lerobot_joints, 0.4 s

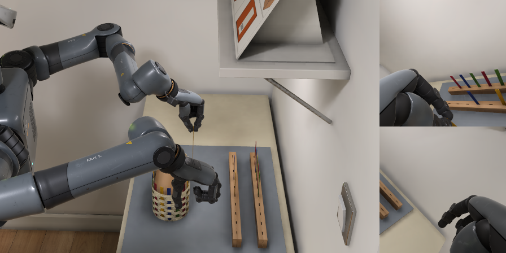R joints 121 113 -109 105 -82 62 -166, 517 -373 305, 0 0 -100, 100 0 0, 45, tips 17 5 123, 27 88 125, 6 44 74, -13 40 67. L joints 88 45 -72 114 57 -102 110, 573 14 252, 8 -2 -100, -89 -44 -6, 0, tips 16 -41 123, 24 -52 124, 6 -44 66, -13 -41 58. Torso joints 584. Base. Camera 332 -1339 1134, 14 83 -54, 99 -17 0
{"right_j1.pos": 120.5, "right_j2.pos": 113.3, "right_j3.pos": -109.4, "right_j4.pos": 105.4, "right_j5.pos": -81.9, "right_j6.pos": 61.9, "right_j7.pos": -165.7, "right_grip.pos": 47, "right_thumb_x.pos": 16.5, "right_thumb_y.pos": 4.7, "right_thumb_z.pos": 123.4, "right_index_x.pos": 27.3, "right_index_y.pos": 87.9, "right_index_z.pos": 124.9, "right_middle_x.pos": 5.6, "right_middle_y.pos": 44.2, "right_middle_z.pos": 74.4, "right_ring_x.pos": -13.1, "right_ring_y.pos": 40.4, "right_ring_z.pos": 66.6, "left_j1.pos": 87.7, "left_j2.pos": 45.4, "left_j3.pos": -71.6, "left_j4.pos": 114.1, "left_j5.pos": 57.3, "left_j6.pos": -101.7, "left_j7.pos": 109.8, "left_grip.pos": 0, "left_thumb_x.pos": 16.1, "left_thumb_y.pos": -41.4, "left_thumb_z.pos": 122.8, "left_index_x.pos": 23.9, "left_index_y.pos": -51.5, "left_index_z.pos": 124.2, "left_middle_x.pos": 5.6, "left_middle_y.pos": -43.7, "left_middle_z.pos": 65.7, "left_ring_x.pos": -13.4, "left_ring_y.pos": -41.3, "left_ring_z.pos": 57.8, "t1.pos": 584.0, "forward.pos": 0.0, "left.pos": 0.0, "turn_left.pos": 0.0}

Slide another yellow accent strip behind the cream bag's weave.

{"right_j1.pos": 120.5, "right_j2.pos": 113.3, "right_j3.pos": -109.4, "right_j4.pos": 105.5, "right_j5.pos": -81.9, "right_j6.pos": 61.9, "right_j7.pos": -165.7, "right_grip.pos": 47, "right_thumb_x.pos": 16.7, "right_thumb_y.pos": 4.8, "right_thumb_z.pos": 123.4, "right_index_x.pos": 26.9, "right_index_y.pos": 88.1, "right_index_z.pos": 124.8, "right_middle_x.pos": 5.6, "right_middle_y.pos": 44.2, "right_middle_z.pos": 74.6, "right_ring_x.pos": -13.3, "right_ring_y.pos": 40.4, "right_ring_z.pos": 66.7, "left_j1.pos": 87.0, "left_j2.pos": 44.9, "left_j3.pos": -72.2, "left_j4.pos": 114.6, "left_j5.pos": 56.5, "left_j6.pos": -101.7, "left_j7.pos": 110.8, "left_grip.pos": 1, "left_thumb_x.pos": 18.7, "left_thumb_y.pos": -50.0, "left_thumb_z.pos": 119.9, "left_index_x.pos": 22.9, "left_index_y.pos": -42.8, "left_index_z.pos": 120.4, "left_middle_x.pos": 5.6, "left_middle_y.pos": -44.8, "left_middle_z.pos": 63.5, "left_ring_x.pos": -13.4, "left_ring_y.pos": -42.6, "left_ring_z.pos": 56.2, "t1.pos": 584.0, "forward.pos": 0.0, "left.pos": 0.0, "turn_left.pos": 0.0}
